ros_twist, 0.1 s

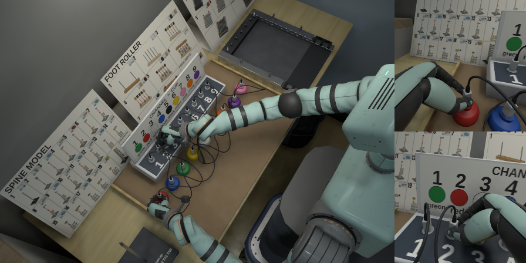R 621 131 83, 19 64 -75, 98 -19 9, 0, tips 16 30 104, 13 48 106, 6 38 53. L 520 276 59, 43 -59 -68, -82 -57 -2, 1, tips 14 -29 104, 13 -47 105, 5 -38 53. Base. Camera 161 461 1273, 29 -34 -90, -83 -56 -5

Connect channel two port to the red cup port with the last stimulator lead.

right_twist: {linear: {x: -0.004, y: -0.003, z: -0.025}, angular: {x: 0.00, y: 0.00, z: 0.00}}
right_gripper: {position: 0.000}
right_thumb: {thumb_x: 0.000, thumb_y: 0.000, thumb_z: 0.000}
right_index: {index_x: 0.000, index_y: 0.000, index_z: 0.000}
right_middle: {middle_x: 0.000, middle_y: 0.000, middle_z: 0.000}
left_twist: {linear: {x: -0.007, y: -0.001, z: -0.024}, angular: {x: 0.00, y: 0.00, z: 0.00}}
left_gripper: {position: 0.000}
left_thumb: {thumb_x: 0.000, thumb_y: 0.000, thumb_z: 0.000}
left_index: {index_x: 0.000, index_y: 0.000, index_z: 0.000}
left_middle: {middle_x: 0.000, middle_y: 0.000, middle_z: 0.000}
cmd_vel: {linear: {x: 0.000, y: 0.000}, angular: {z: 0.00}}
